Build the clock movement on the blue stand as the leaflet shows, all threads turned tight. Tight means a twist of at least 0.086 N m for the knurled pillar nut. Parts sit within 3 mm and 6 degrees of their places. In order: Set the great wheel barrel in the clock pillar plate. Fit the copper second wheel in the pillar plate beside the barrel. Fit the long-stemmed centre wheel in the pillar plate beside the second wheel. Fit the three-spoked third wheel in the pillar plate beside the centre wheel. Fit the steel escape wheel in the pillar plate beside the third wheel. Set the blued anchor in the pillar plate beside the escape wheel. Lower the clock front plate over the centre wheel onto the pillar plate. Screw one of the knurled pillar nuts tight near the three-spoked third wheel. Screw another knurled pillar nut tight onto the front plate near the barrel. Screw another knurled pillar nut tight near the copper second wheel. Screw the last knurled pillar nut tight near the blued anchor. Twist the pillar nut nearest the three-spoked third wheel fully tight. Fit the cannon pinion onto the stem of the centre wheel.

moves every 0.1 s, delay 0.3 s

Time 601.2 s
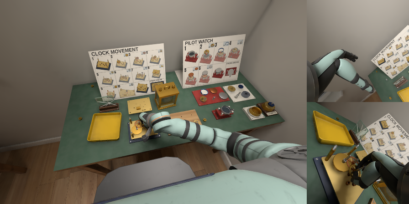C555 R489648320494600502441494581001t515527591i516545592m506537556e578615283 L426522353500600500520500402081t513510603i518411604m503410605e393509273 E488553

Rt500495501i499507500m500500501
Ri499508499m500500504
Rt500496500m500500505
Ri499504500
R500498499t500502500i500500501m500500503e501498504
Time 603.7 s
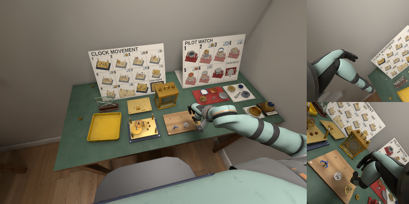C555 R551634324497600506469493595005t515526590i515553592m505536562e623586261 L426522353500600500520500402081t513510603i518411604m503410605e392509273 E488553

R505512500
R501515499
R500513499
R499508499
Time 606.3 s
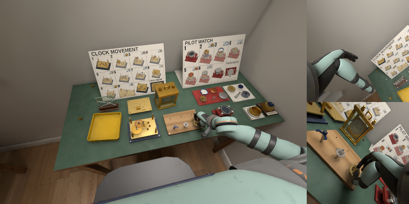C555 R561653325498600507472493596005t515527590i515552591m505536562e622590253 L426522353500600500520500402081t513510603i518411604m503410605e393509274 E488553

Rt500498500i500495500
Ri501495500
Ri501495500
Rt501500500i500499499
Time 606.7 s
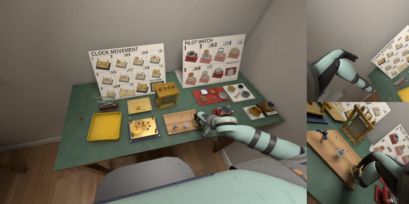C555 R561653325498600507472493596001t514530590i515549592m505536562e622590253 L426522353500600500520500402081t513510603i518411604m503410605e393509274 E488553

Rt501503500i500499499m500500499
Rt501506499i500497498m500500497
Ri501496498
Rt501505499i501495498m500500497
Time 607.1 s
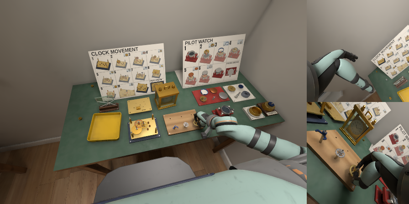C555 R561653325498600507472493596002t514526589i516546592m505536562e622590253 L426522353500600500520500402081t513510603i518411604m503410605e393509274 E488553

Rm500500497
hold
Rt501505499i501494498m500500497
hold
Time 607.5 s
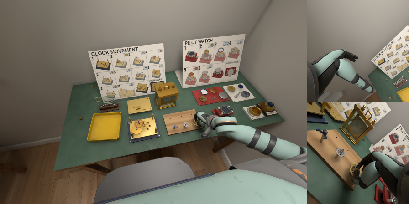C555 R561654325498600507472493596000t515529589i516547591m506536558e622590253 L426522353500600500520500402081t513510603i518411604m503410605e393509274 E488553

R499499499
R499491499m500500498
R499480499
R496468498t500504499i501496498m500501498
R491460498t500503499i500497498e507483511
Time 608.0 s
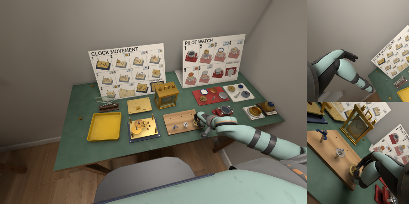C555 R561653325498600506472493596000t515529590i516546592m506536556e622590253 L426522353500600500520500402081t513510603i518411604m503410605e393509274 E488553

R481461496m500501500e501493516
R470465495t500504498m500500501
R460475494t500505498i501496498
R453484494i501495497m500500499
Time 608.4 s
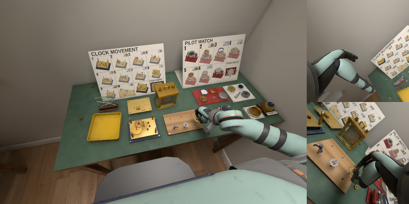C555 R558639324498600507472493596000t515529590i516546592m506537553e625585256 L426522353500600500520500402081t513510603i518411604m503410605e392509274 E488553

R450492493t501506498
R449496493t501506497i501494496
R450498492
R450499492i501494497
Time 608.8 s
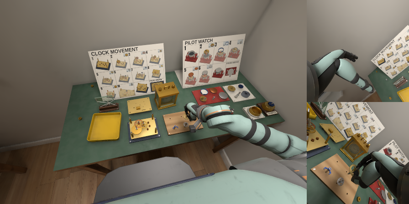C555 R540630322498600507472493596000t514529590i516546592m506537554e617595265 L426522353500600500520500402081t513510603i518411604m503410605e393509273 E488553

R450499492e447526513
R452499493e449519511
R456501493e454514507
R462502494e462510504
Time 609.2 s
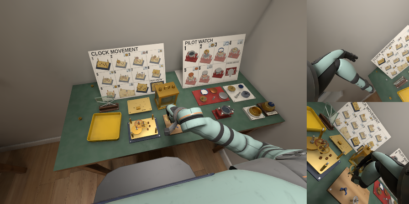C555 R518630319498600506472493596000t514529590i516546592m506537553e595612272 L426522353500600500520500402081t513510603i518411604m503410605e393509273 E488553

R471503495e473505503
R480505496e483502503
R490509497e495500503
R497512499t501505498i501495497
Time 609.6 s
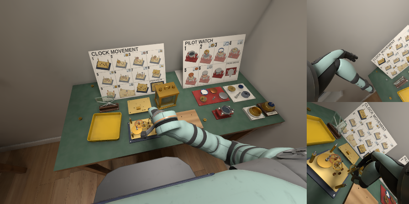C555 R499631317498600506472493596000t514529590i516546592m506537553e575619276 L426522353500600500520500402081t513510603i518411604m503410605e393509273 E488553

R500511500
R501508499t500503499i500497499
R501504499m500500502
R501502499
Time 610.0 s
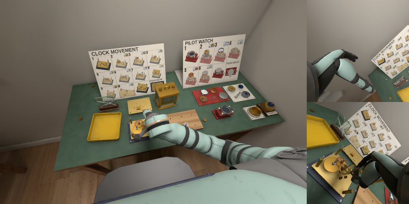C555 R495636317498600507472493596000t515529590i516546592m506537553e571619277 L426522353500600500520500402081t513510603i518411604m503410605e393509273 E488553

Ri501497498m500500502
hold
hold
hold
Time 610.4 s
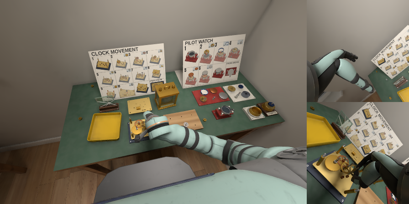C555 R495638317498600506472493596000t514529590i515546592m506537554e572619277 L426522353500600500520500402081t513510603i518411604m503410605e393509273 E488553

hold
R502502499500500501500
R502505499499500502500
R502507500499500502500
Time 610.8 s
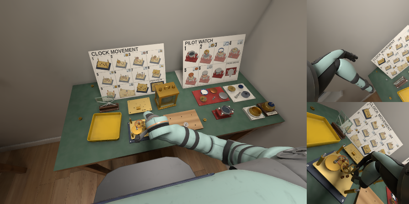C555 R495638317498600506472493596000t514529590i516546592m506537555e572619277 L426522353500600500520500402081t513510603i518411604m503410605e393509273 E488553

R502509500499500503500
R501510499498500503500
R501509499499500502500
R501508499
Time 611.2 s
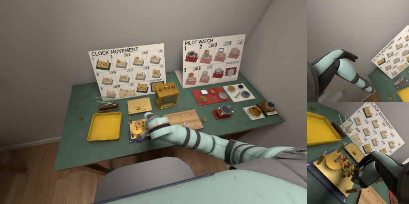C555 R495641317496600506472494596000t514529590i516546592m506537555e574619277 L426522353500600500520500402081t513510603i518411604m503410605e393509273 E488553

R501508499500500501500e504498503
R500506499e503498504
R500503499
hold
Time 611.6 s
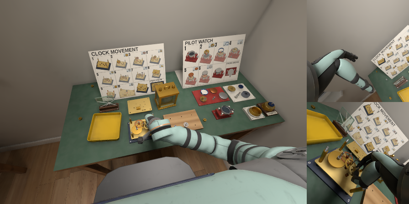C555 R495646317493600504472494596000t514529590i516546592m506537555e577618277 L426522353500600500520500402081t513510603i518411604m503410605e393509273 E488553

Rt501503499m500500501
hold
hold
Rt501501499i500499499
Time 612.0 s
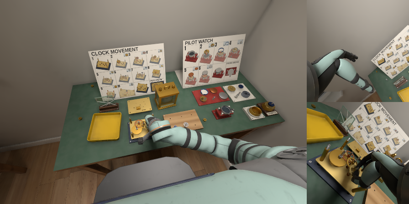C555 R495647317492600504472494596000t514529590i516546592m506537556e578618277 L426522353500600500520500402081t513510603i518411604m503410605e393509273 E488553

Rt499500500i500499500m500500499
Rt500499500i500501500
Rt500498500i500502500
Rt500497500i500503500
Rt500497500i500503500
Rt500495500i500504500
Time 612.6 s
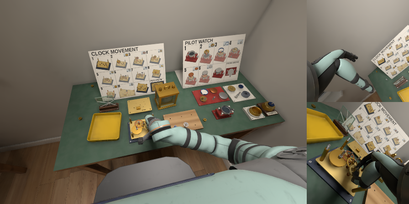C555 R495647317492600504472494596001t514528590i516547592m506537555e578618277 L426522353500600500520500402081t513510603i518411604m503410605e393509273 E488553

hold
Rt500496501
hold
R501494499t501499501i499501500m500499507
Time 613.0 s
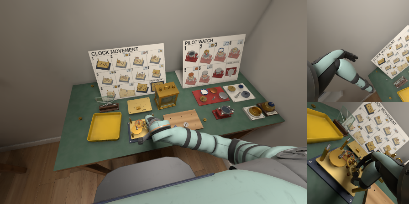C555 R495647317492600504472494596006t514525590i516550592m506537555e578618277 L426522353500600500520500402081t513510603i518411604m503410605e393509273 E488553

R502485499t501503500i499498499
R506477500500499500500t501506498i500496497m500500503
R515473501500498500500t501506497i501495497m500500497
R524476502500494499500t500499500i500502501m500500502e524488507
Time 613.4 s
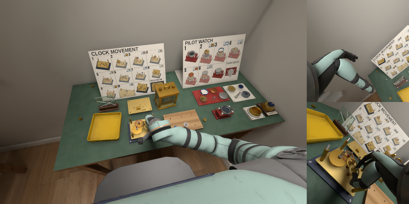C555 R495647317492600504472494596010t514522591i516552592m506537556e578618277 L426522353500600500520500402081t513510603i518411604m503410605e393509273 E488553

R529483502501488499500t500499501i499504502m500500502
R531489503501484499500t500499502m499500504
R532494503500483499500
R532496503500484499500m500500501
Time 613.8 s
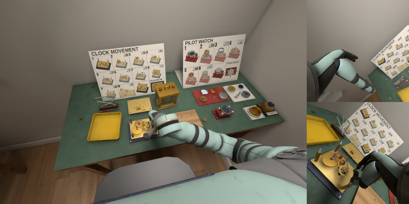C555 R500638317492600504469494595002t515527589i516548589m506536559e583615278 L426522353500600500520500402081t513510603i518411604m503410605e393509273 E488553

R532497503501484499500
R531498502501483499500
R531499502501483499500
R531500502501483499500
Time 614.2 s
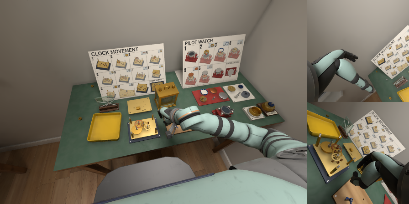C555 R513634318493600503448494585006t515526591i515553591m505536562e602602281 L426522353500600500520500402081t513510603i518411604m503410605e392509273 E488553

R531500502501483499500
R530501502501484500500
R530502503501485500500
R527503503500489500500
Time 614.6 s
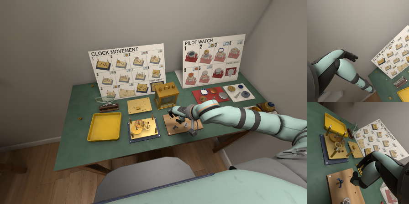C555 R529634320494600503426494567006t515526591i515553591m506536563e618583280 L426522353500600500520500402081t513510603i518411604m503410605e393509273 E488553

R520504502500495500500
R512508500
R505513499500499500500
R501513499
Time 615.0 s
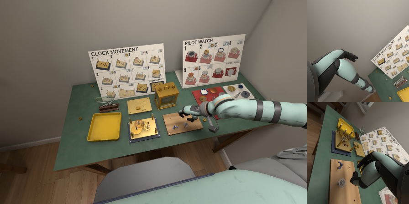C555 R542635321494600503413493549006t515526591i515553591m506536563e625566279 L426522353500600500520500402081t513510603i518411604m503410605e392509273 E488553

R499511499
R499506499
R499502499
R499500498
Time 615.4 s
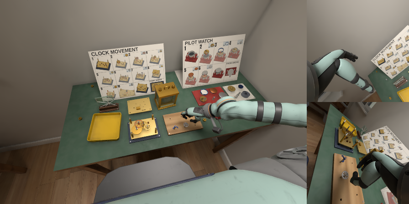C555 R545641322493600503412493548006t515526591i515553591m506536563e626566278 L426522353500600500520500402081t513510603i518411604m503410605e392509273 E488553

hold
R500499499
hold
hold
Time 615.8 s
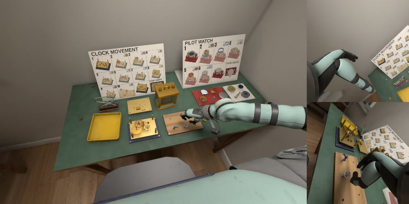C555 R545643322494600503412493548006t515526591i515553591m506536563e625568278 L426522353500600500520500402081t513510603i518411604m503410605e392509273 E488553

hold
hold
hold
R498498498
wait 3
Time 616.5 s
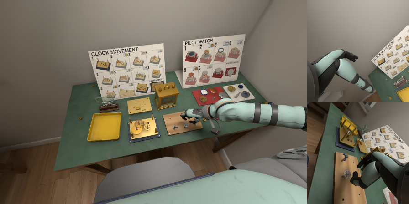C555 R545643322494600503412493548006t515526591i515553591m506536563e625568278 L426522353500600500520500402081t513510603i518411604m503410605e392509273 E488553

R499502499
R499505499
R499509498
R498512498
R498513498
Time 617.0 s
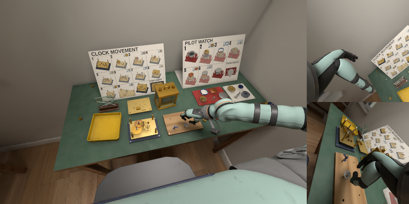C555 R545644322494600503412493548006t515526591i515553591m506536563e625569278 L426522353500600500520500402081t513510603i518411604m503410605e392509273 E488553

R499511499
R500509499
R500506499
R500504499
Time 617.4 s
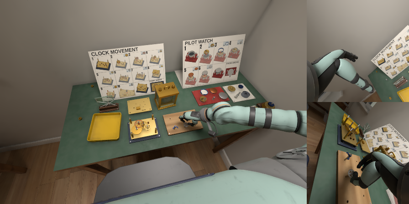C555 R544649321493600503412493548006t515526591i515553591m506536563e624573278 L426522353500600500520500402081t513510603i518411604m503410605e392509273 E488553

R499502499
hold
hold
Rt500499500i500497500
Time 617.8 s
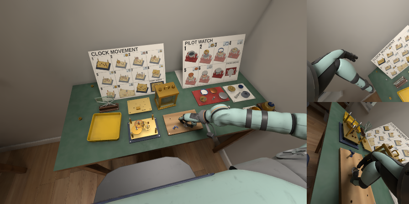C555 R544652321494600503412493548006t515526591i515553591m506536563e623575277 L426522353500600500520500402081t513510603i518411604m503410605e392509273 E488553

Ri501495500
Rt500499501
Ri501495500
Ri500496500
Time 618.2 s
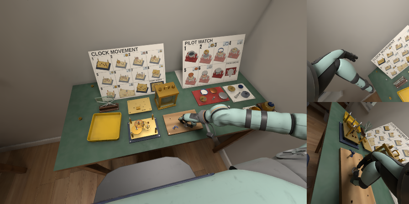C555 R544653321494600503412493548005t515526590i515552592m506536563e623576278 L426522353500600500520500402081t513510603i518411604m503410605e392509274 E488553

Ri500496500
hold
Rt500502499i500499499m500500499
Rt500505498i500497498m500500498
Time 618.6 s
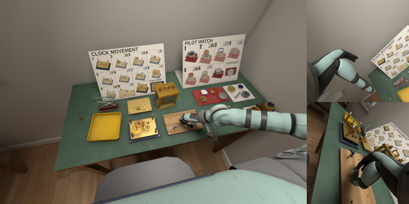C555 R544653321494600503412493548003t515526590i516546591m506536563e623576278 L426522353500600500520500402081t513510603i518411604m503410605e393509274 E488553

Rt501506498i501496497m500500497
hold
Rt500506498i501494497m500500497
Rm500500497
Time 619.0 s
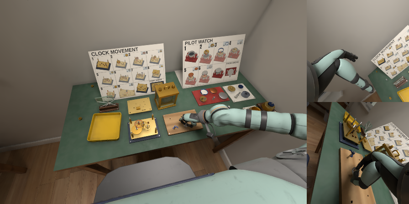C555 R544653321494600503412493548001t515527589i516545591m506536561e623576278 L426522353500600500520500402081t513510603i518411604m503410605e393509273 E488553

hold
Rm500500497
Rt501505499i501496498m500500498
Rt500502499i500499499m500500501
Rt500499500i500501500
Rt500498500
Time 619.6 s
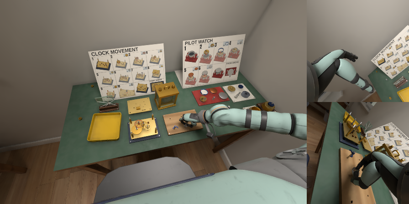C555 R544653321494600503412493548001t515527590i516545591m506536556e623576278 L426522353500600500520500402081t513510603i518411604m503410605e393509273 E488553

Rt500497500i500502500
Rt500497500i500503500
Rt500497500
Ri499503501
Rt500498501i499503501
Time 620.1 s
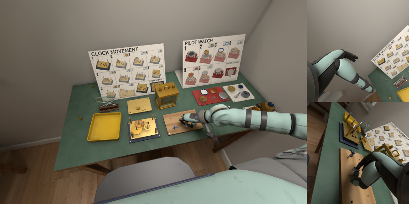C555 R544653321494600503412493548003t515526589i516546591m506536558e623576278 L426522353500600500520500402081t513510603i518411604m503410605e392509273 E488553

R501499500t500498501
hold
Rt500500502i499504501m500500505
R500500500t500500501i500502500
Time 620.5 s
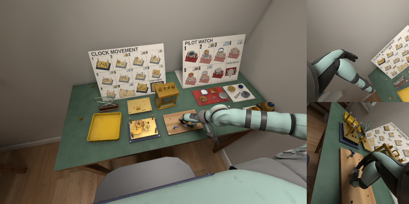C555 R544653321494600503412493548007t515523589i516549591m506536558e623576278 L426522353500600500520500402081t513510603i518411604m503410605e392509273 E488553

Rt500502500i501497499m500500503
Rt500504499i501493498m500500498
Rt500505499i501493498
Rt500505499i500495498m500500497
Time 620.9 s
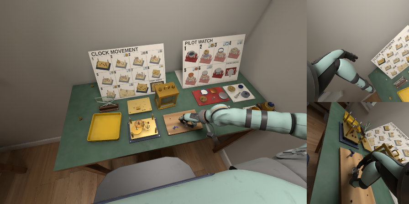C555 R544653322494600503412493548009t515523590i515552591m506536561e623575278 L426522353500600500520500402081t513510603i518411604m503410605e392509274 E488553

Rt500504499i500496499m500500497
Rt501504499
Rt501504500i501496499m500500497
Rt501505499i501494498
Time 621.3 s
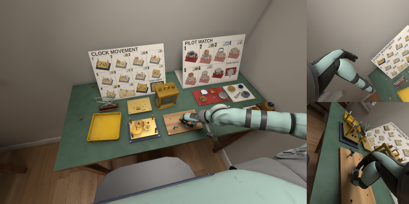C555 R544653322494600503412493548002t515526589i516546590m506536559e623575278 L426522353500600500520500402081t513510603i518411604m503410605e392509273 E488553

R500498499i501494497m500500497
Rt501507498i501493497
Ri502492496
Rm500501499
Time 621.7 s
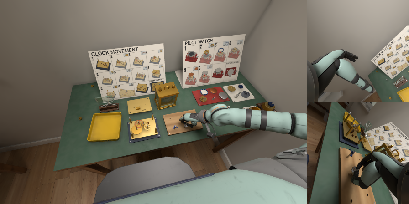C555 R544653322494600503412493548001t515527589i516546591m506536556e623575278 L426522353500600500520500402081t513510603i518411604m503410605e392509273 E488553

hold
hold
Rt501505498i496496497m500501499
R499499499t502503499i496498498
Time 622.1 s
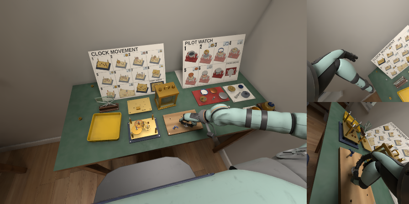C555 R544653322494600503412493548000t515527590i520544591m506536554e623575278 L426522353500600500520500402081t513510603i518411604m503410605e393509273 E488553

Rm500500501
hold
Ri500496498
hold
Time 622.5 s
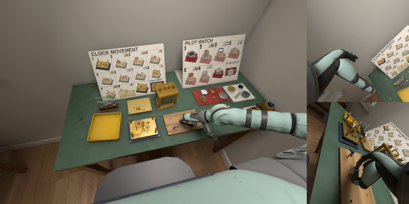C555 R544653322494600503412493548001t514527590i517545591m506538553e623575278 L426522353500600500520500402081t513510603i518411604m503410605e392509273 E488553

Rt500502500i500498499
Rt499500500i501500500
Rt500499500i500501500
Rt500498500i500502500
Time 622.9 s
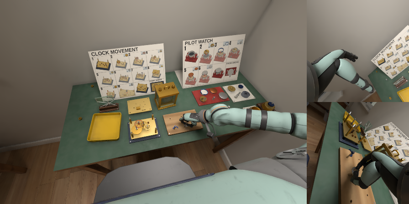C555 R544653322494600503412493548001t515527590i516545591m506537554e623575278 L426522353500600500520500402081t513510603i518411604m503410605e392509273 E488553

Rt500497500i500503500
Rt500496500i500503500
Ri500503500
Rt500497500i500503500
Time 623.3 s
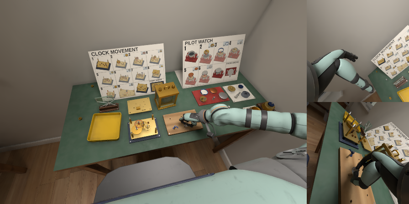C555 R544653322494600503412493548003t515526590i516546591m506537554e623575278 L426522353500600500520500402081t513510603i518411604m503410605e392509273 E488553

hold
R500499500
Rt500503501i498503500m499499508
hold
